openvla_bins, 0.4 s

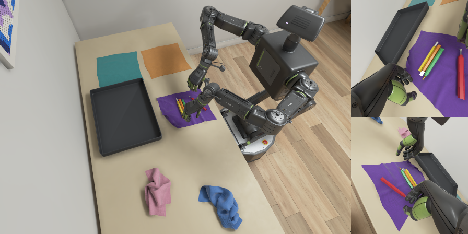R 130 -169 1265, 3 49 87, -70 63 -34, 12, tips 15 33 124, 21 61 126, 4 61 125, -13 61 122, -28 63 109. L 96 -6 1156, 17 62 77, 98 -6 -17, 27, tips 15 -26 125, 21 -68 126, 4 -68 125, -13 -68 122, -27 -70 109. Base. Camera 1835, 0 -52 -85

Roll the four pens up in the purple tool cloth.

161 166 123 128 129 126 22 128 131 127 128 126 127 128 126 127 128 127 128 128 128 128 91 138 130 122 130 122 80 127 129 128 128 127 128 128 127 128 128 127 128 127 127 128 128 128 128
